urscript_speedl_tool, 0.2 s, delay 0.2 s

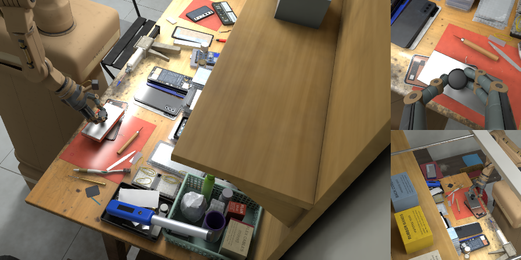R -192 827 680, 63 78 5, 8 0 -100, 19, tips 0 -16 121, 10 18 122, -10 17 123. Camera 904, 9 79 61, 99 -11 0

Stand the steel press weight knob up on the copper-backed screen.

speedl(in_tool([0.000, -0.051, 0.050, 0.25, -0.01, -0.33]), a=5)
rq_move(245)
set_thumb([0.000, 0.000, 0.000])
set_index([0.000, 0.000, 0.000])
set_middle([0.000, 0.000, 0.000])
